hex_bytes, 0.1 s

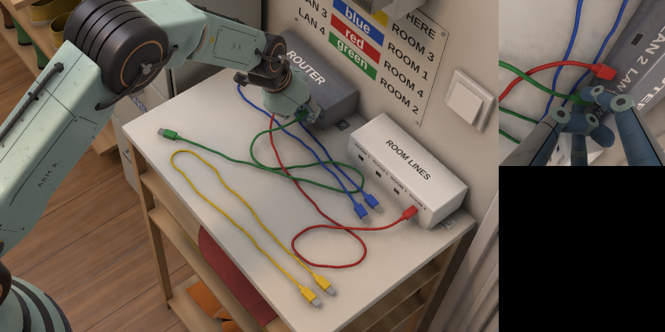R 100 1106 910, 34 91 23, 74 -41 53, 20, tips 0 28 103, 12 0 146, -14 1 147. Base. Camera 1149, 0 82 58, 100 0 0

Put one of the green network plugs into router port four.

800800800800800800F66800800800800800800800800800800800800
